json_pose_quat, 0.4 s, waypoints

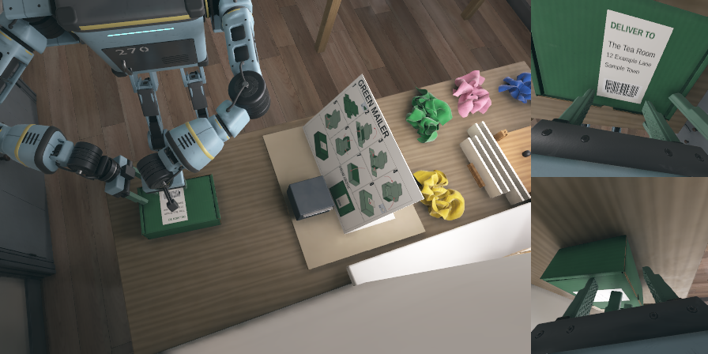R 475 -104 82, 23 49 -84, -97 10 -20, 74. L 492 -23 95, -13 -1 -99, 1 -100 1, 80. Base. Camera 875 134 1095, -34 14 -93, 21 98 7
{"right": {"position": [0.475, -0.104, 0.082], "rotation": [0.262, -0.663, 0.693, 0.103], "gripper": 0.074}, "left": {"position": [0.492, -0.023, 0.095], "rotation": [0.004, 0.998, 0.004, -0.064], "gripper": 0.080}, "base": [0.000, 0.000, 0.000]}

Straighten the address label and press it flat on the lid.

{"right": {"position": [0.474, -0.104, 0.074], "rotation": [0.251, -0.663, 0.697, 0.109]}, "left": {"position": [0.501, -0.022, 0.091], "rotation": [0.002, 1.000, 0.004, -0.010], "gripper": 0.018}}
